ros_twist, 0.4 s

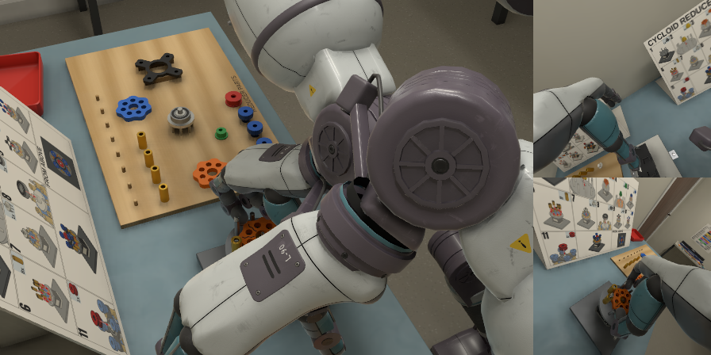R 625 32 889, 0 -2 -100, 41 -91 2, 28, tips 24 24 135, 25 91 135, 9 54 84. L 734 276 1047, 0 0 -100, -100 0 0, 119, tips 22 14 152, 30 -130 154, 6 -130 154. Camera 824 529 1538, -27 -65 -72, -93 37 1

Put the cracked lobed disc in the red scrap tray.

right_twist: {linear: {x: 0.001, y: 0.001, z: 0.076}, angular: {x: 0.00, y: 0.00, z: 0.00}}
right_gripper: {position: 0.013}
right_thumb: {thumb_x: 0.000, thumb_y: 0.005, thumb_z: 0.000}
right_index: {index_x: 0.002, index_y: -0.003, index_z: 0.000}
right_middle: {middle_x: 0.000, middle_y: 0.003, middle_z: -0.008}
left_twist: {linear: {x: 0.000, y: 0.000, z: 0.000}, angular: {x: 0.00, y: 0.00, z: 0.00}}
left_gripper: {position: 0.119}
left_thumb: {thumb_x: 0.000, thumb_y: 0.000, thumb_z: 0.000}
left_index: {index_x: 0.000, index_y: 0.000, index_z: 0.000}
left_middle: {middle_x: 0.000, middle_y: 0.000, middle_z: 0.000}
